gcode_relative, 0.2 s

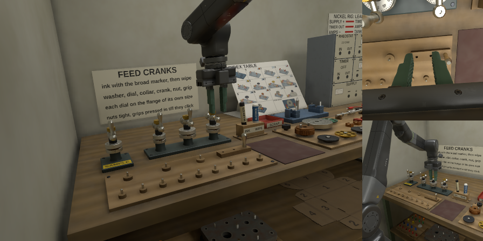R 621 84 1000, 0 -1 -100, 2 -100 1, 28. Camera 19 415 1129, 92 -32 -22, -35 -93 -8

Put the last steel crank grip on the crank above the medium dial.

G91 G1 X-24.7 Y-27.5 Z-20.8 A0.4 B0.4 C0.0 S27.7
